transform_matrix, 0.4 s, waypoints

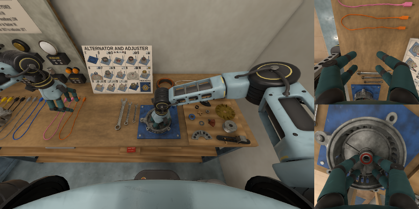R 392 -15 31, 3 2 -100, 47 -88 0, 28, tips 20 -22 136, 19 21 133, -19 21 132, -19 -23 132. L 425 417 158, 0 0 -100, 100 1 0, 44, tips 19 30 131, 19 -30 131, -19 -30 131, -19 30 131. Base. Head 0 54. Camera 126 2 579, 58 0 -81, 0 -100 0
right matrix: 0.882 0.471 0.028 0.392 0.471 -0.882 0.017 -0.015 0.033 -0.002 -0.999 0.031; gripper: 0.028; thumb: 0.020 -0.022 0.136; index: 0.019 0.021 0.133; middle: -0.019 0.021 0.132; ring: -0.019 -0.023 0.132
left matrix: -0.009 1.000 0.000 0.425 1.000 0.009 -0.001 0.417 -0.001 0.000 -1.000 0.158; gripper: 0.044; thumb: 0.019 0.030 0.131; index: 0.019 -0.030 0.131; middle: -0.019 -0.030 0.131; ring: -0.019 0.030 0.131
base: 0.000 0.000 0.000
head: 0.001 0.950

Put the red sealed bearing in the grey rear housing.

right matrix: 0.882 0.471 0.029 0.392 0.471 -0.882 0.017 -0.015 0.033 -0.001 -0.999 0.026; gripper: 0.013; thumb: 0.020 -0.020 0.135; index: 0.019 0.020 0.133; middle: -0.019 0.018 0.132; ring: -0.019 -0.021 0.132
left matrix: -0.009 1.000 0.000 0.425 1.000 0.009 -0.001 0.416 -0.001 0.000 -1.000 0.158
head: 0.000 0.950
